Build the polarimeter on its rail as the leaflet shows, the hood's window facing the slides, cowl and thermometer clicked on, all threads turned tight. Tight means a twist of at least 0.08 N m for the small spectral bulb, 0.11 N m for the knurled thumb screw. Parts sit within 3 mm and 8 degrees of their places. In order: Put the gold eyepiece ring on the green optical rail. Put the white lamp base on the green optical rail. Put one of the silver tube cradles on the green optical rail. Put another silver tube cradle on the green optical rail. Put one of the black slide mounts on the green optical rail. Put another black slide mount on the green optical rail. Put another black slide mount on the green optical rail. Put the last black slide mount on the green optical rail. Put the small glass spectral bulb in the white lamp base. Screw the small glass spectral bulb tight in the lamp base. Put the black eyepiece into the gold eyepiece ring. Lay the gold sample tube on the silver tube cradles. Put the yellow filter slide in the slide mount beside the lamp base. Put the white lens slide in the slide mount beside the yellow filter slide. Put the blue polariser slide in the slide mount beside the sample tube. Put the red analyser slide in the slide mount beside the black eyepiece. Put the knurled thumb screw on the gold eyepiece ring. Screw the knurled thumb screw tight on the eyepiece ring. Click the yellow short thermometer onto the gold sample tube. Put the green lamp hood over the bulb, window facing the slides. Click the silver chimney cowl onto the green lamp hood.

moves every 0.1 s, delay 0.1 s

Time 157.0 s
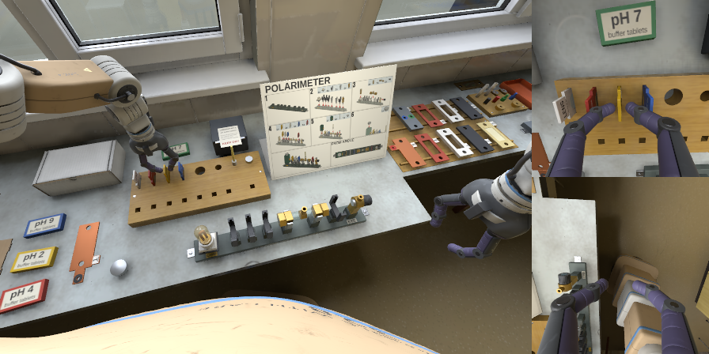C556 R586610287500600499524499403035t500474646i500525647e628520262 L420645352500600500597500523014t500516646i500485647e407546306 E505556

hold
L499499498499500500500t500495500i500505500
R500499499 L499501497
Lt500494500i500505500
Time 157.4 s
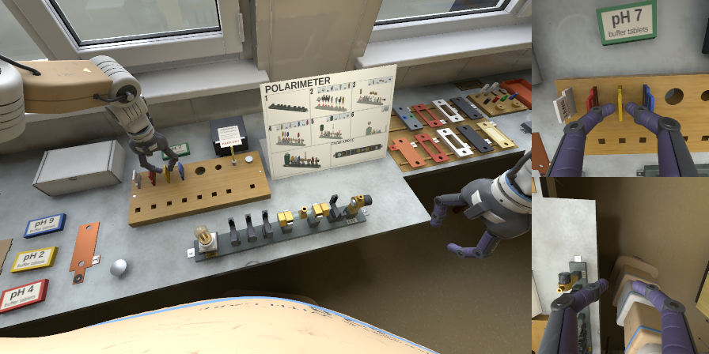C556 R586610287500600499524499403035t500474646i500525647e628520262 L420645352500600499597500523008t500512646i500488647e408546306 E505556

L500499498500499499500t500495500i500505500
Lt500495500i500505500
Lt500498499i500503499
Lt500493496i500511494
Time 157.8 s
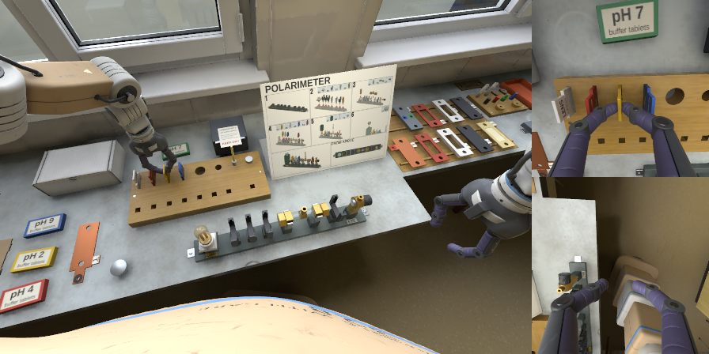C556 R586610287500600499524499403035t500474646i500525647e628520262 L420645352501600499597500524002t500509647i500490648e408546306 E505556

L499498498t500489494i500517491
L499494498t500487493i500519490
L500488498
L500480498t500488494
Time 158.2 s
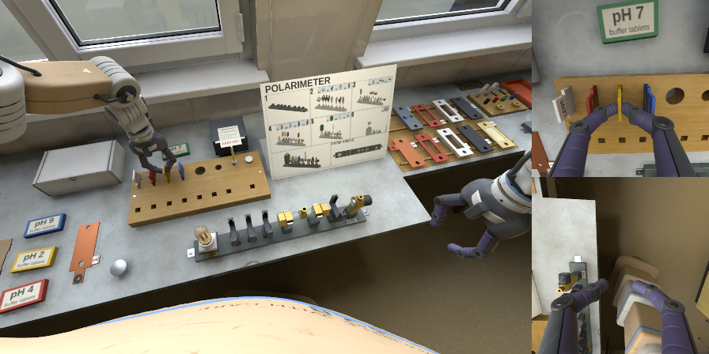C556 R586610287500600499524499403035t500474646i500525647e628520262 L420643352501600499597500524000t500508645i500492646e407545306 E505556

L500472498
L502466497
L505462493
L515463484
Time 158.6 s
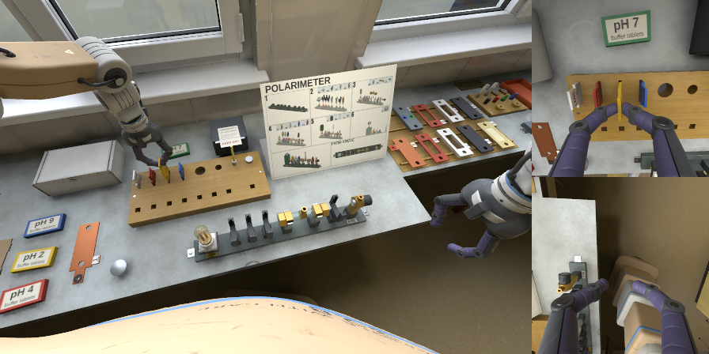C556 R586610287500600499524499403035t500474646i500525647e628520262 L421632351501600500597499524000t500508645i500492646e403536305 E505556

L524467476
L533476468
L538485465e503489500
L540490462e509487502
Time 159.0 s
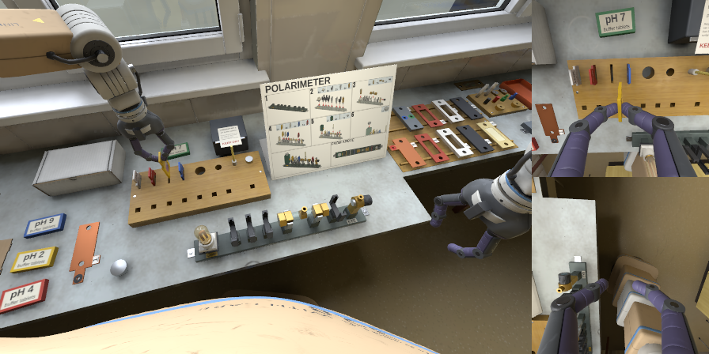C556 R586610287500600499524499403035t500474646i500525647e628520262 L434620340500600500597500524000t500508645i500492646e400529303 E505556

L540491463499501500500e514488504
L541491462e519492506
L541491462500500500500e524488506
L539491463e528489506
